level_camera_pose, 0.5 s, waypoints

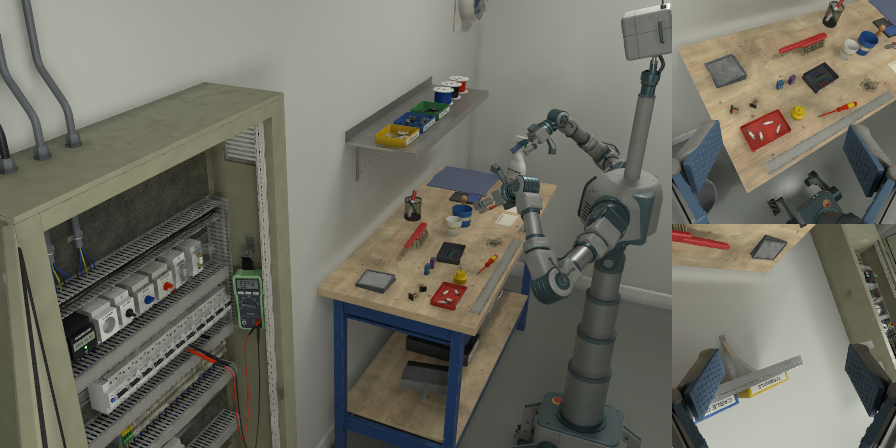R 722 952 2627, -76 54 -35, 23 -28 -93, 96. L 505 952 2147, -35 56 75, 86 -14 50, 96. Base. Camera 1427, 0 43 90, 100 1 0
R680738907424554465523472407096 L626738787465556575586486550096 B500500500

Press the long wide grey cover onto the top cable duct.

B500373500
